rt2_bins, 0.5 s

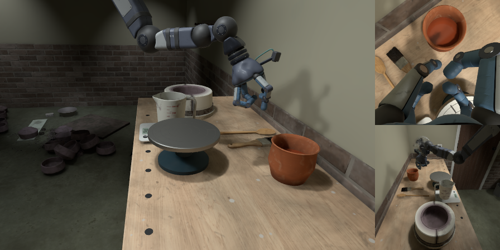R 347 479 1001, 32 44 -84, 22 -89 -39, 7, tips 0 0 147, 23 0 108, 0 23 108, -23 0 108. Base. Camera 992 142 1229, -91 15 -39, 16 99 3

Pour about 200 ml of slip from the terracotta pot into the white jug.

0 128 128 128 128 128 128 242 128 128 128 128 128 128 128 128 128 128 128 128 184 178 128
